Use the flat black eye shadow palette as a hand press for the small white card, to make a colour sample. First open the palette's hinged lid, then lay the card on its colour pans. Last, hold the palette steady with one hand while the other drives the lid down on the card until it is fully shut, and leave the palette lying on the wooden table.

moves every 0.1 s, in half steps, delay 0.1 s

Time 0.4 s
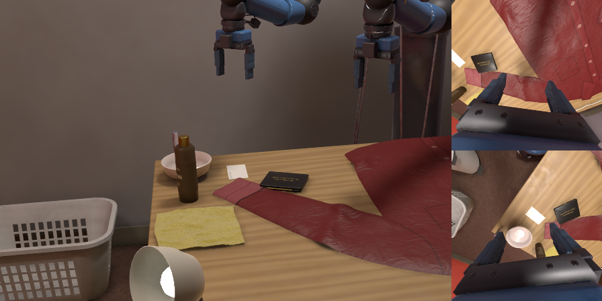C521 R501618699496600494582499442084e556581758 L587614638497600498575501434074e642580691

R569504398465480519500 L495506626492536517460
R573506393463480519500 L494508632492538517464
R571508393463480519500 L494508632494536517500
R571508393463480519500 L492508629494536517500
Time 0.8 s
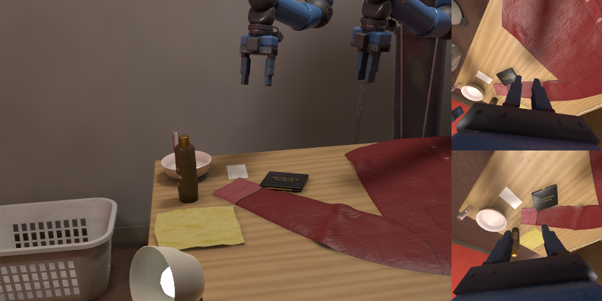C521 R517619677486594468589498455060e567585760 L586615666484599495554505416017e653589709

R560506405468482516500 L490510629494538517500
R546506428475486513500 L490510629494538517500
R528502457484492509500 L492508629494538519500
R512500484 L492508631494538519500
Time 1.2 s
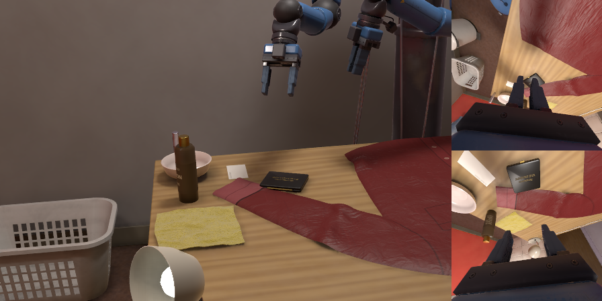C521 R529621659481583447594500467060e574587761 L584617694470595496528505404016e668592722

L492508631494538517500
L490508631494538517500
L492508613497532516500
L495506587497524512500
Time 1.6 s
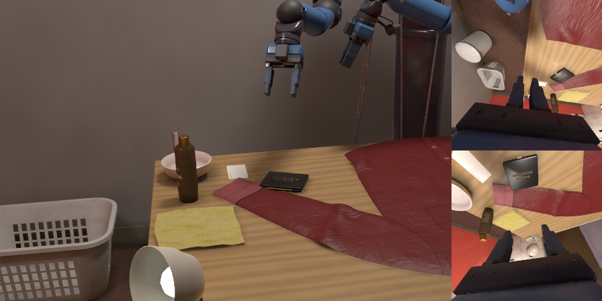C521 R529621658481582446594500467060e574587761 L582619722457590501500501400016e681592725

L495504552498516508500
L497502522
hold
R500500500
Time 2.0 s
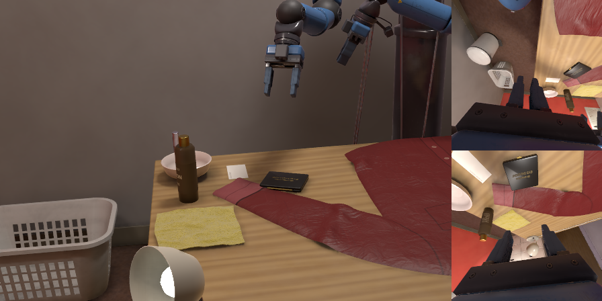C521 R529621658481582446594500467060e574587761 L582619732453588504490500400016e685592723

hold
R500502500 L500504500
R500510500e500510500 L500512500e500512500
R500522500e500524500 L500522500e500524500
R500532500e500534500 L500532500e498536500
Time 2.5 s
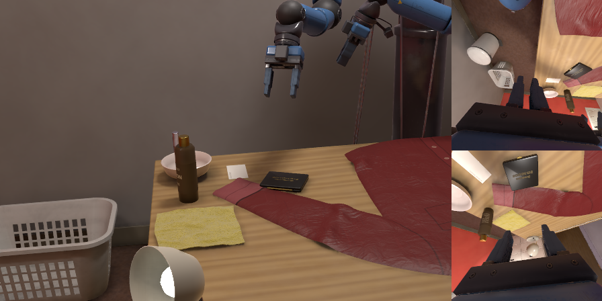C521 R529622658481582446594500467060e574588761 L581621732453588505490500400016e685593723

R500540500e500540500 L498540500e500540500
R500548500e500542502 L498548500e502542500
R500552500e500542502 L500550500e504540499
R502544500e500540500 L502544500e504540501
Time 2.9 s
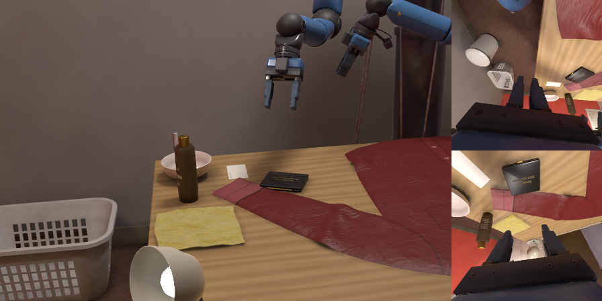C521 R529631658481582446594500467060e574596761 L581630732453588505490500400016e685601723

R502538500e500540500 L500540500e502540500
R500540500e500540500 L500538500e500540500
R500538500e500540500 L500536500e500540500
R500538500e500540500 L500538502e500540500
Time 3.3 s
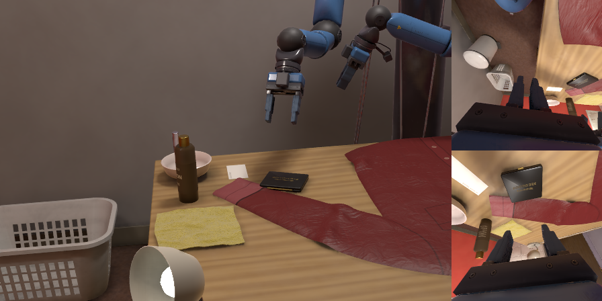C521 R529641658481582446594500467060e574605761 L581640732453588505490500400016e685610723

R500538500e500540500 L500538502e500540500
R500540500e500540500 L500540500e500540500
R500540500e500540500 L500540500e502540500
R500536500e500540500 L500538500e500540500
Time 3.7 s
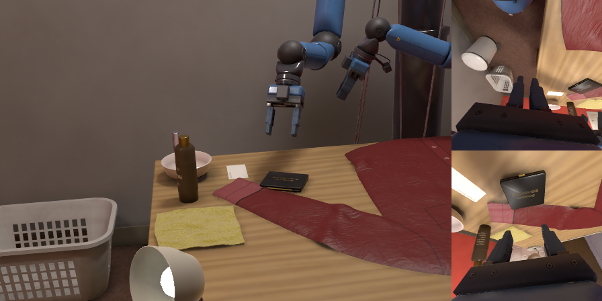C521 R529650658481582446594500467060e574614761 L581648732453588505490500400016e685619723

R500536500e500540500 L500536500e500540500
R500540500e500540500 L500540500e502540500
R500540502e500540500 L500540500e502540500
R500536502e500540500 L500536500e500540500
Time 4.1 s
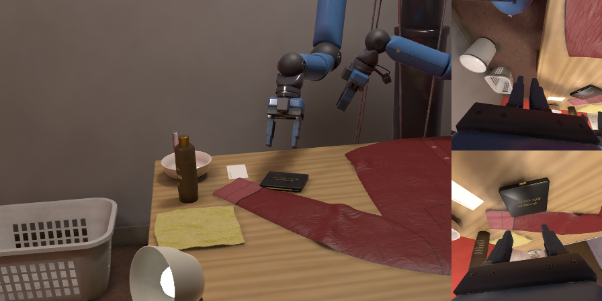C521 R529658658481582446594500467060e574623761 L581657732453588505490500400016e685628723

R500538500e500540500 L500538500e500540500
R500540500e500540500 L500538500e500540500
R502534500e500540500 L502534500e500540500
R502526500e498538498 L500526500e498540500
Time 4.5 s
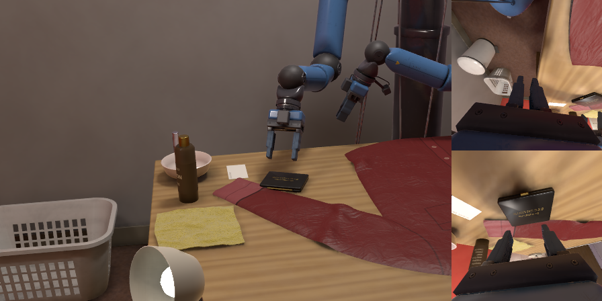C521 R529667658481582446594500467060e574632761 L581666732453588505490500400016e685636723

R500516500e498526498 L500516500e498526500
hold
hold
hold
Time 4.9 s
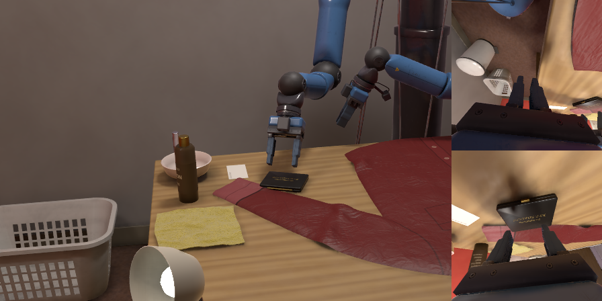C521 R529671658481582446594500467060e574637761 L581669732453588505490500400016e685642723

hold
R496504481
R489508457
R482510431
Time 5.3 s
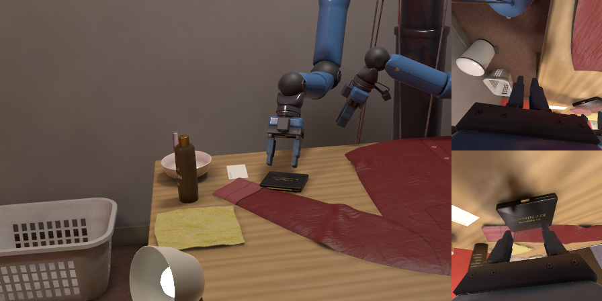C521 R529671656481582446594500467060e574636759 L581669732453588505490500400016e685642723

R480516416
R481526420
R483532439
R489530467
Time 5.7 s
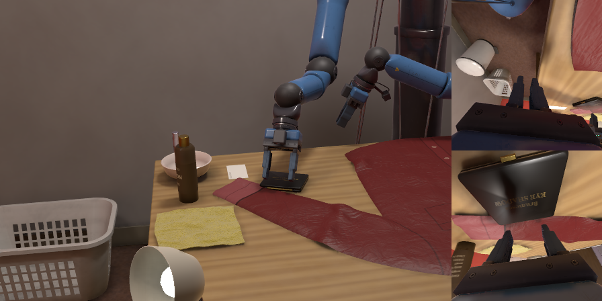C521 R525675640481582446594500467060e568629745 L581669731454588505490500400016e685642723

R496522489
R500512500
hold
hold
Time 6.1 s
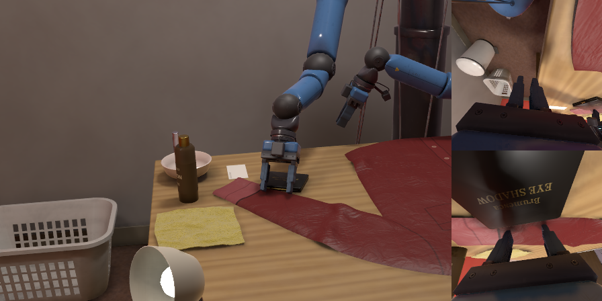C521 R524680635481582446594500467060e566625740 L581669732453588505490500400016e685642723

hold
hold
R500502500
hold
R500504500
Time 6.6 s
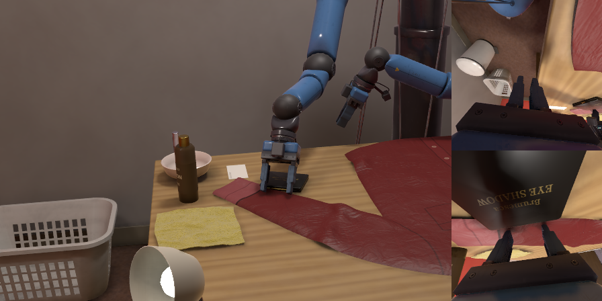C521 R524681635481582446594500467060e566625740 L581669732454588505490500400016e685642723

R500508500
R500510500
R500512500
R500500500
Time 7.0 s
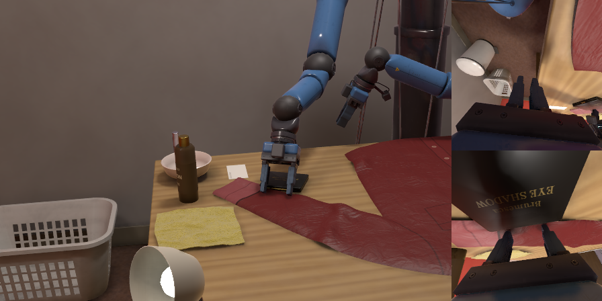C521 R523681635481582445594500467060e566625740 L581669732453588505490500400016e685642723

hold
hold
hold
hold
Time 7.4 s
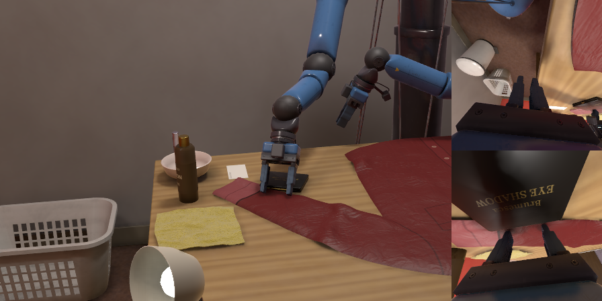C521 R523681635481582446594500467060e566625740 L581670731454588505490500400016e685642723

hold
hold
R503500507
R507498514
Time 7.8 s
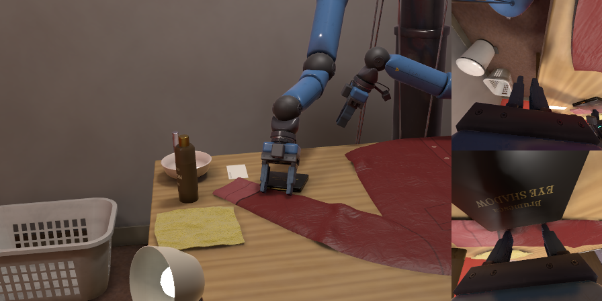C521 R523681635481582446594500467060e566625740 L581669732453588505490500400016e685642723

R511498523500496498500
R516498530500492498500
R520498539500486500500
R524500548500480500500
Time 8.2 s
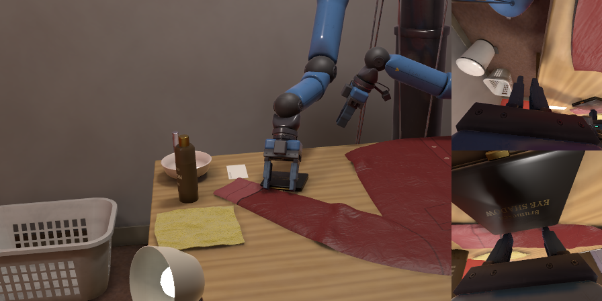C521 R526681641484582445596500471060e568629745 L581670732453588505490500400016e685642723

R525500553500478500500
R525500555500478500500
R523500556500478500500
R519500555500480500500
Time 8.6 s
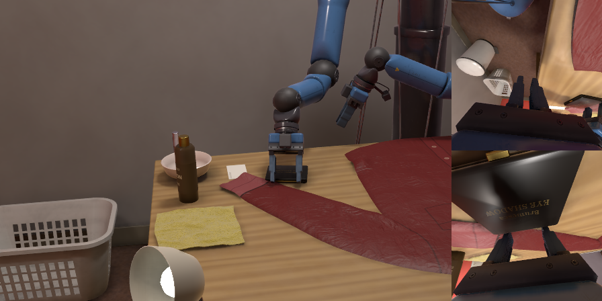C521 R532681653493582443599500487060e571635756 L581669732453588505490500400016e685642723

R517500555500482500500
R514500558500484498500
R510500559500486498500
R506502559500490500500
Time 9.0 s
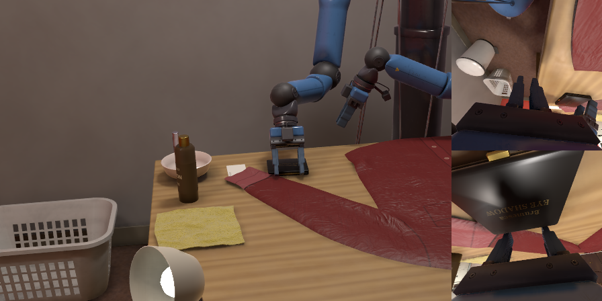C521 R535681665501582443600500501060e575639766 L581670732453588505490500400016e685642723

R506502559500494500500
R503500560500496500500
R499500561500496500500
R499502559
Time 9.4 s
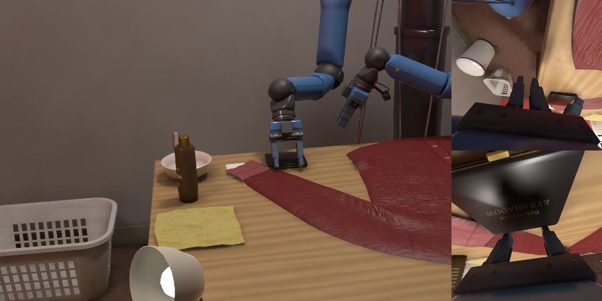C521 R536681678503582443600500506060e579641776 L581670732453588505490500400016e685642723

R498502557500498500500
R499502553
R498502545
R498500536
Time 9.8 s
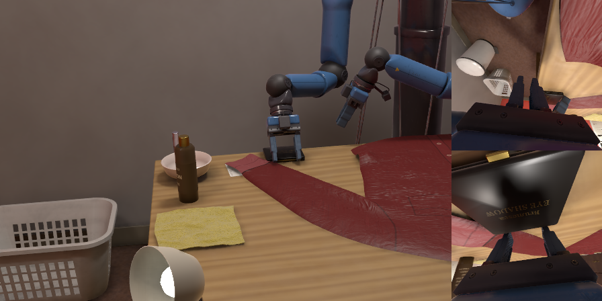C521 R536681690504582442600500507060e584642784 L581670732453588505490500400016e685642723

R496500526
R498502518
hold
R500500502
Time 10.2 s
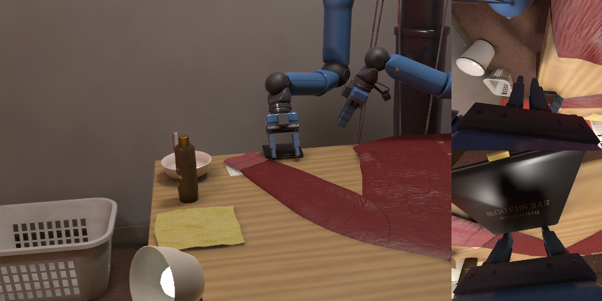C521 R535681696504582442600500507060e586643788 L581670732453588505490500400016e685642723

hold
R500500500500498500500
hold
hold
L495498474500494502534
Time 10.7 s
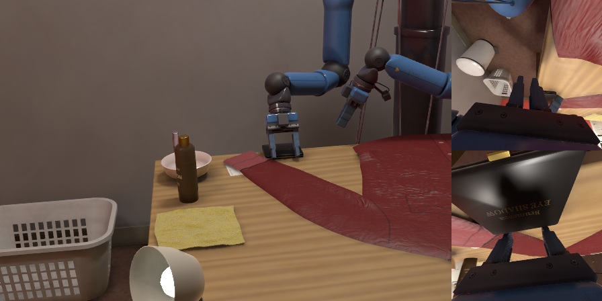C521 R535681696505582442600500508060e586643788 L581670732453588505490500400016e685642723

L492498445500486502500
L486498415499478504500
L481496391497474505500
L479496379497470505500
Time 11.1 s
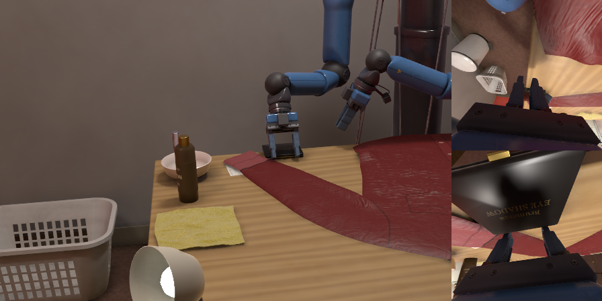C521 R535681696505582442600500508060e586643788 L580669721452588500500500400016e684642725

L479494379497470505500
L479494379497470505500
L479496379497470505500
L480496377497468505500
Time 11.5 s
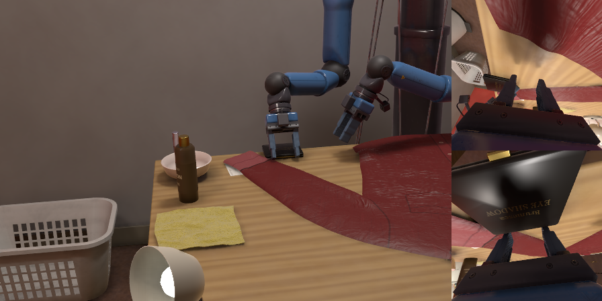C521 R535681696505582442600500508060e586643788 L575668694450585488522499402049e677643725

L480494377497468505500
L479494379497470505500
L477496378497470505500
L479500379497470505500
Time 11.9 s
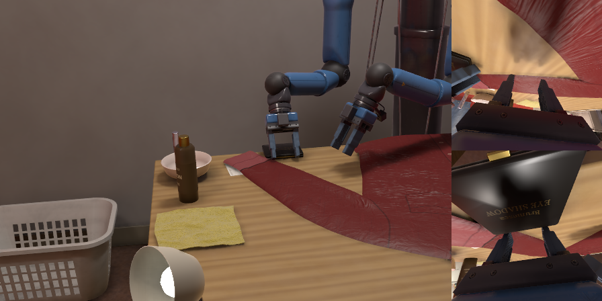C521 R535681696505582442600500508060e586643788 L571667667450583475543499410050e666642720

L479504379497472505500
L479514381497474503500
L481520381497476503500
L481522383497476505500
